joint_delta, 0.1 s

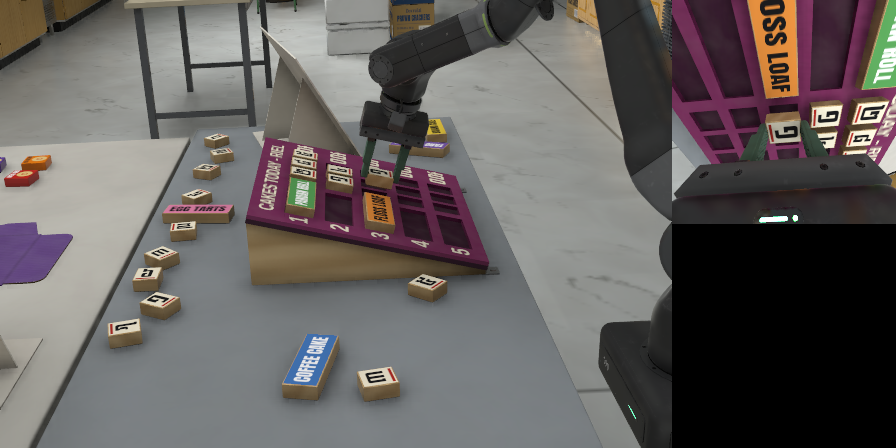R joints 35 33 80 -1 48 57, 492 -390 915, 25 -20 -95, 97 0 26, 45. Torso joints 346. Base. Camera 547 1097 1424, 2 -93 -38, -100 0 -5

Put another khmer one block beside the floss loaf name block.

R500505501500494500489 B500500500
